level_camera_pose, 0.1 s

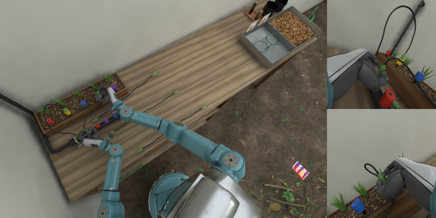R -317 920 445, -96 23 13, 10 -15 98, 1, tips 21 36 105, 19 58 106, 7 45 63. L -362 978 256, -46 26 85, 89 15 43, 1, tips 21 -35 104, 19 -58 106, 6 -46 63. Base. Camera 1047, 6 93 36, 100 -7 0
R421730361404523513510485598001t500500500i500500500m500500500 L410744314454526585589515543001t500500500i500500500m500500500 B500500500

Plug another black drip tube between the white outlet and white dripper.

R421734362404523514510481598000t500520487i505479485 L409749314453528584588517543000t500477486i505522485m500501500
